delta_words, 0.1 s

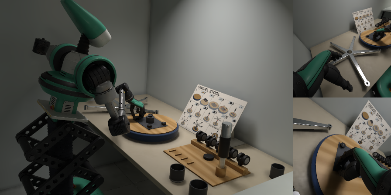R -25 682 1815, 0 100 0, 95 -1 32, 18, tips 9 30 123, 25 63 125, 6 63 125, -10 43 56, -22 42 51. L -365 532 2169, 12 88 -47, -97 0 -26, 96, tips 15 12 123, 21 -106 124, 4 -106 125, -12 -107 122, -28 -104 102. Base. Camera 761, 2 29 96, 100 -5 0

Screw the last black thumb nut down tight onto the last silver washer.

R away 1 tipaway 0 close 15t520531487i496483494m499485493r500500500l501499501 L right 0 B500500500
